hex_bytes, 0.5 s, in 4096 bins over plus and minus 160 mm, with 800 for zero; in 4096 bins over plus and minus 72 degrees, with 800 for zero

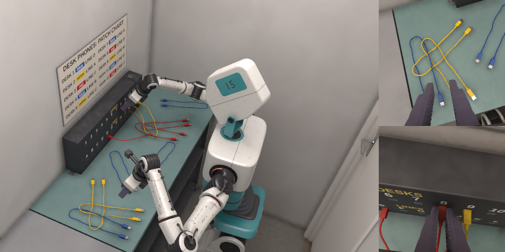R -183 1315 1589, -51 84 20, 37 0 93, 13. L -109 1265 1002, -36 91 20, 50 1 86, 28. Camera 1472, 8 66 75, 99 -12 0

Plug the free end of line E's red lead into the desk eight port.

79A7F67C18007F57FCD14800801800800800800C77
